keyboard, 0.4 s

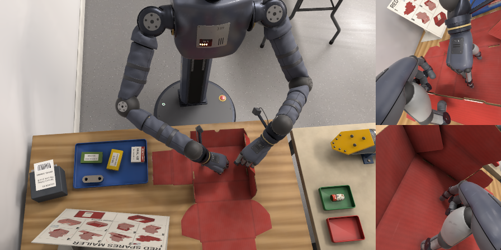R 172 1368 429, 1 100 -2, 100 -1 -8, 61, tips 15 -7 123, 13 94 125, 6 43 73, -10 40 65, -21 39 59. L 271 1237 415, -6 100 -5, 77 8 63, 30, tips 16 -16 107, 16 -78 107, 6 -44 74, -10 -41 66, -22 -40 60. Base. Camera 1383, 3 91 41, 100 -4 0

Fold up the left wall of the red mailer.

R> x15 L> d16 r2 s38 k5 e10 l3 x1
